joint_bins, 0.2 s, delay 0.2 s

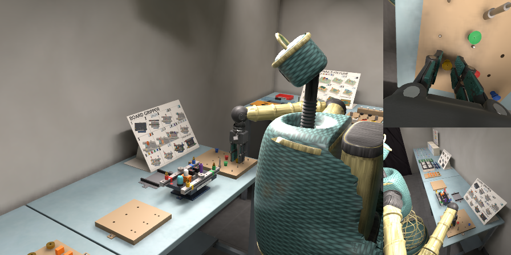R joints 124 87 55 131 -89 -88 -44, 501 -432 27, 0 1 -100, 100 -3 0, 30. Torso joints 577. Base. Camera -265 1153 783, 52 -79 -32, -83 -55 0

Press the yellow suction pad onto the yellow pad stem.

128 128 128 128 127 127 129 0 128 128 128 128
